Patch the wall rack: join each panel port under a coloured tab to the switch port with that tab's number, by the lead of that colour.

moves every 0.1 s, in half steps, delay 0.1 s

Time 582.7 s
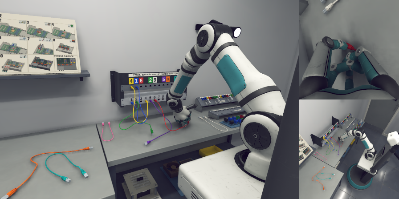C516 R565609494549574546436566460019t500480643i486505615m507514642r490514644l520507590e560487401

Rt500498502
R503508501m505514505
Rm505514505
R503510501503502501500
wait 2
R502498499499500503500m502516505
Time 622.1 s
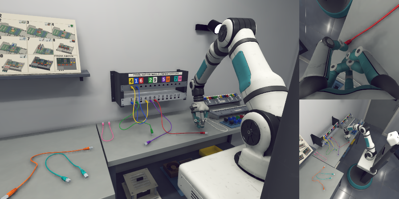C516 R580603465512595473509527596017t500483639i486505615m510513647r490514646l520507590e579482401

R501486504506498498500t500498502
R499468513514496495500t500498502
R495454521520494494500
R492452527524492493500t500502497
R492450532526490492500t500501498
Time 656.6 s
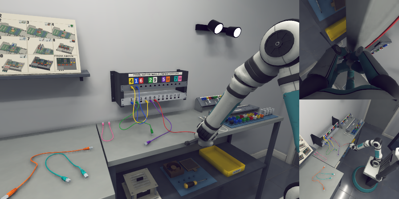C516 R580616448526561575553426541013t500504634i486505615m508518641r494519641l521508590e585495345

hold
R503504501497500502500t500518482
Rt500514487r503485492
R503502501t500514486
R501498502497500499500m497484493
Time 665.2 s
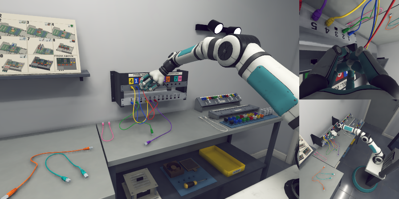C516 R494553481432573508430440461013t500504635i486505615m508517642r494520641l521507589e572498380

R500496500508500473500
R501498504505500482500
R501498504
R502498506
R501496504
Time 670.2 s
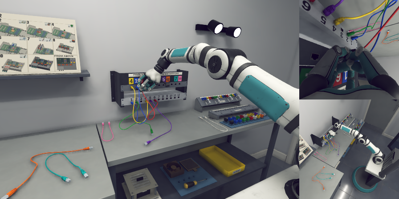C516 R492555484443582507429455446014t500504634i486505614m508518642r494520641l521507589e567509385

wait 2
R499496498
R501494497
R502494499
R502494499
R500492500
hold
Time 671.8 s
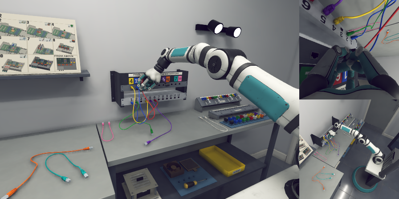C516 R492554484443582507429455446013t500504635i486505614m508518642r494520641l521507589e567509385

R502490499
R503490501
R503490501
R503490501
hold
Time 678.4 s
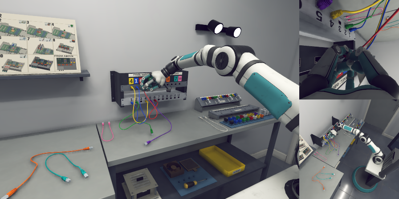C516 R493553484422563502448437443005t500500638i486505614m509514644r495515639l521507589e573506386

hold
hold
hold
hold
R499488503
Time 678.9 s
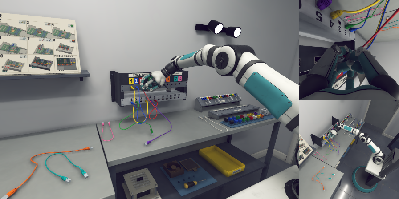C516 R493553484422563502447437443006t500500638i486505614m509514644r495515639l521507589e573505386

R501490502
R500492500501500502500
R502494499
R503496498500500500500
R504496495
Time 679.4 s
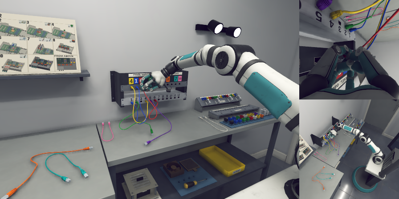C516 R493553484422563502447437443005t500500638i486505614m509514644r496515639l521507589e573505386

hold
Rr501490495
Rt500511491m497490496r501489494
Rt500510491r502488494
Rm497489496r502487493
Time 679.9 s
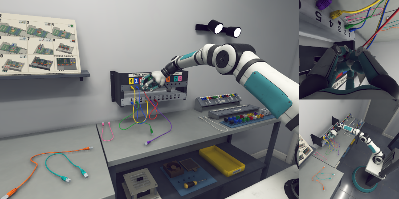C516 R493553483422563502447437443005t500500638i486505614m509513644r496515639l521507589e573504385

Rt500510492
hold
hold
hold
R502498496493504497500
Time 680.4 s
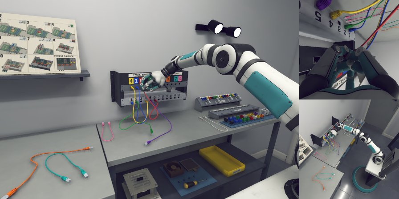C516 R493553483422563502447437443005t500500638i486505614m509512645r496515639l521507589e573504385

R501496494485506496500
R500494493479508495500
R499494496478508493500
R499496498483506497500
R498498501490504500500
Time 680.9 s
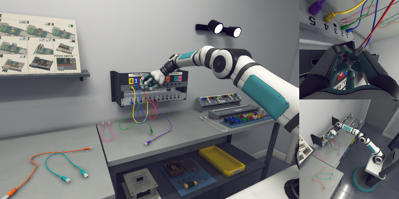C516 R493552482425566498442432455004t500500638i486505614m509512645r496515639l521507589e572508387

R500498500
R498496501
R497498502500500500500
R497498502
R496498501
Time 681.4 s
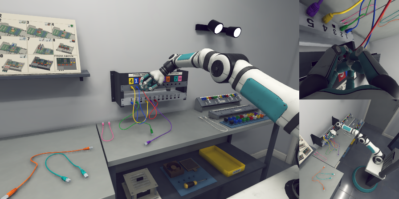C516 R492553482426567495440431460005t500500638i486505614m510512645r496515639l521507589e571512389

R496498501
R494496502
R494496502
R494496502
hold
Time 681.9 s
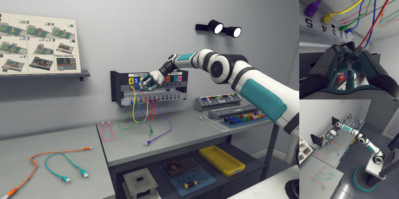C516 R491553482426567495440431460005t500500638i486505614m510513646r496515639l521507589e571513389

R495496503
hold
R496494505
R497494507
R496494508501498502500
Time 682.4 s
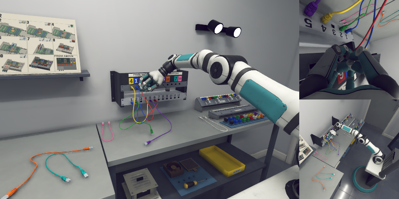C516 R491553482426567495440431460005t500500638i486505614m510513646r497515639l521507589e571514389

hold
hold
R497492507m496489495
hold
Rm496488495
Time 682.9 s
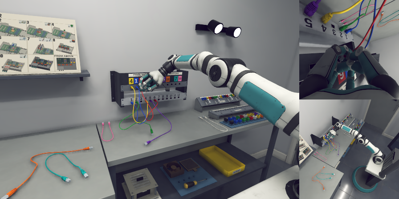C516 R491553482426567494441430459005t500500638i486505614m510513646r497515639l521507589e571516390

hold
Rm496488495
hold
hold
hold
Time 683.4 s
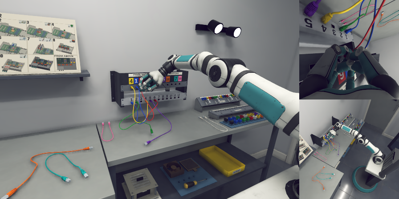C516 R491554482426567494441430459004t500500638i486505614m510512647r497515639l521507589e571517390

R498492504
R501494502
R502494499500500500500
R502494496
R502494496
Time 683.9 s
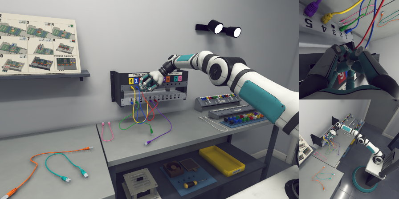C516 R491553482426567494441430459004t500499639i486505614m510511647r497515639l521507589e571515390

R503494493
R504496492
R506496491
hold
R503496498
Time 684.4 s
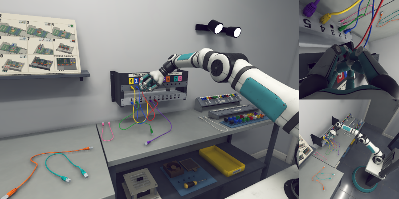C516 R492553481426567494441430459004t500500639i486505614m510511647r497515639l521507589e571512388

hold
hold
hold
R509492482
R520486465
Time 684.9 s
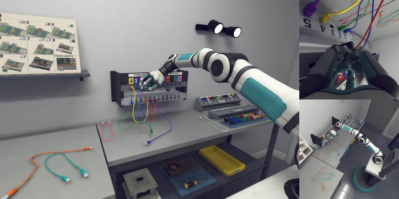C516 R492553481426567494441430459004t500500639i486505614m509511647r497515639l521507589e571512388

R536478454501504494500
R554480451502510489500
R571480452504516481500
R584484453503522476500
R588490455501528473500
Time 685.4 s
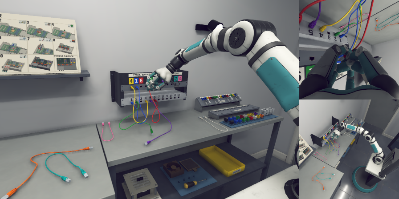C516 R505549470432574502431437464004t500499639i486505614m509511647r497515639l521507589e577489374

R588498459498534472500
R586510471491542472500
R582522478488550475500
R575530486485556478500
R570532489485558481500
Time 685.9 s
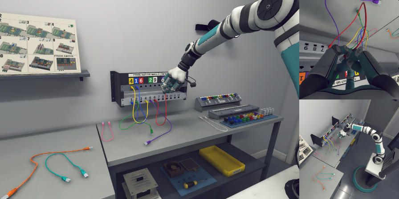C516 R528552462455587518411455497004t500500639i486505614m509511647r497515639l521507589e584474357

R569534492489560483500
R568536490493560486500
R564538488493562490500
R560540488493562493500
R554544487492562496500
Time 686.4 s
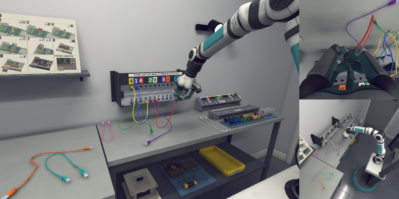C516 R546562460479594528420467550004t500500639i486505614m510511647r497515639l521507589e586470350

R549548486490562500500
R546550486491562504500
R544550487493562504500
R545552484496562505500
R545552484496562505500
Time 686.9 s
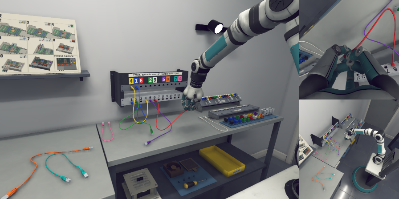C516 R559576457494596529461471587004t500499639i486505614m510511647r497515639l521507589e587470351

R544554482497558507500
R544554480500552507500
R541552475503542508500
R537550473503536508500t500510492m497488495r502487492
R535548474503532508500
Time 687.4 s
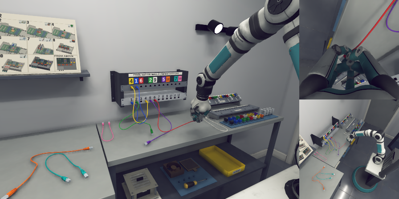C516 R570591452502596529506471596004t500500639i486505614m510511647r497515639l521507589e588471353

R532548476504528509500t500509493
R526544478504520507500
R519538482502514503500m497488495
R512532489501510502500
R507530493501506502500
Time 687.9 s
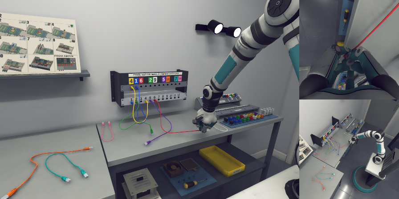C516 R577602447502595531526470592004t500500639i486505614m509511648r497514639l521507589e589472355

R504526495
R502524496
R502524496
R502522496
R503514498
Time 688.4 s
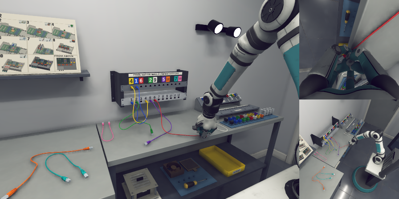C516 R578610446502595531529469591003t500498639i486505614m509510648r497514639l521507589e589474359

R502504499
hold
hold
Rt500490502m500501500r496505500
Rt500489503m500503499r491505503
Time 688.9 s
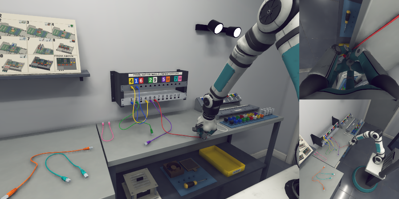C516 R578611446502595531529469591003t500499639i486505614m509510648r497514639l521507589e589475360

Rt500489503m502507500r486507506
Rt500489502m502507500r494501504
Rt500489502m501502500r502495501
Rt500493500m500499499r504495500
Rt500498498r504495500
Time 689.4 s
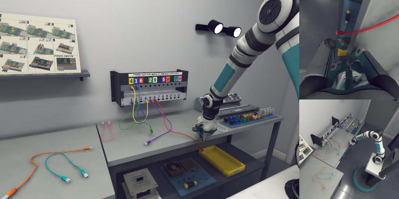C516 R578611446502595531529469591022t500481643i486505614m510515647r488516643l521507589e589475360

Rt500502498m499498500r503496501
Rt500503497
Rr501499502
Rr499501502
hold
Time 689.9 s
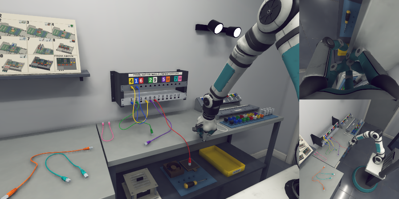C516 R578611446502595531529469591016t500483639i486505614m509513647r491512645l521507589e589475360

Rt500500501
hold
Rt500499502
hold
Rt500498502
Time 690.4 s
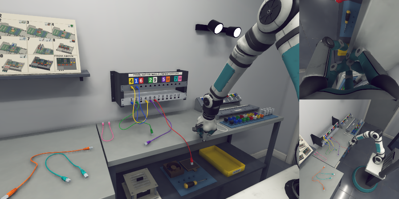C516 R578611446502595531529469591017t500482641i486505614m509513647r490513646l521507589e589475360

Rt500499500
R502496499t500501498
Rt500501498
R502492499t500501498
R502486499t500501498
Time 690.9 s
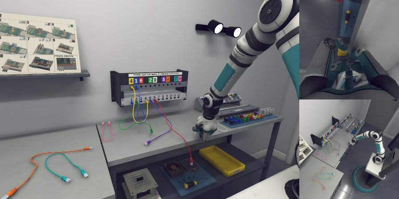C516 R578611446502595531529469591017t500482640i486505614m509513647r490513646l521507589e589475360

R501480497502500499500t500501498
R501474497506504498500t500502498
R501472497511508498500t500502497
R501476497514512495500
R501484497515514494500
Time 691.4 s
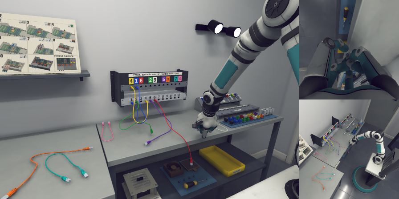C516 R578606446504594535531465588016t500484637i486505614m509513647r490513646l521507589e589472356

R499488496518514495500
R499490496518514495500
R499488496517516493500
R498490497519516492500
R499490498522518490500
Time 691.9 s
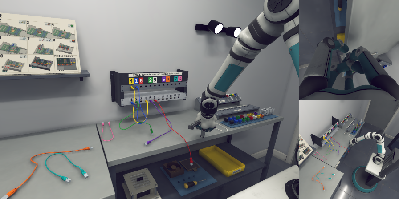C516 R578602445515587548540451577015t500485636i486505614m509513647r490513646l521507589e586471351

R499488498525522488500
R499486498525522488500t500500501
R498488497521518488500
R501492497513510494500
Rt500499501
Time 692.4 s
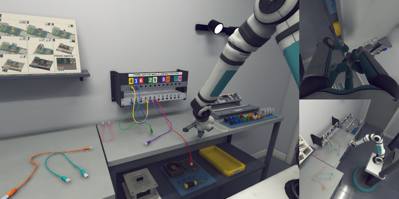C516 R577599445533572561545431557015t500485636i486505614m509513647r490513646l521507589e581472352

Rt500499501
Rt500499501
Rt500499501
Rt500499501
R502500496494500502500t500508495i525492527m497495488r503496489l477492543
R504500492483500507500t500504494i585472537m498497486r502497487l418473563
R505500489473498511500t500499495i618462515m502503491r498503492l369457536
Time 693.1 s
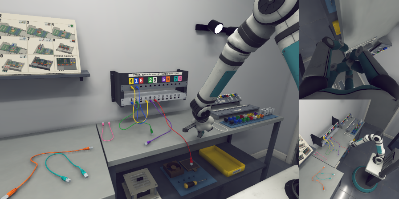C516 R577599445533573560546432557013t500485637i488503620m508511645r491511644l520507595e580472352

R505500487470498513500t500495497m504506495r496505495
R505500487471498515500t500495499m504505497r497505497
R505502487472498516500i519494488
R505504487474500518500t500498501i510497492m501501499l491497492
R507506486473500521500i508497493
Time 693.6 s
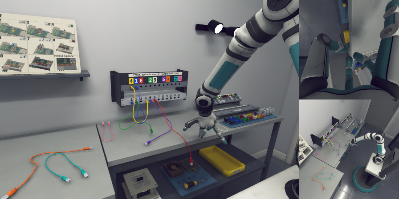C516 R578600441523589540552454572020t500482633i604466636m511515633r489515633l392465633e585470350

R504510485475498524500t500499500
R504512485480498528500t500500499
R505514487484498530500
R507514486487498531500i501500499
R506514484487496531500
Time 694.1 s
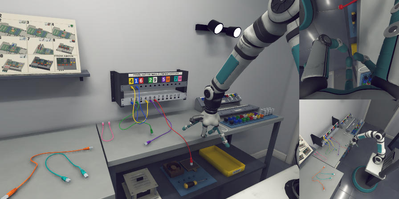C516 R579603437502598521558482579022t500481633i612463630m511515633r489515633l389464631e590471353

R506514484487494531500
R505512489491496526500
R501506494496498515500
R501500497
hold
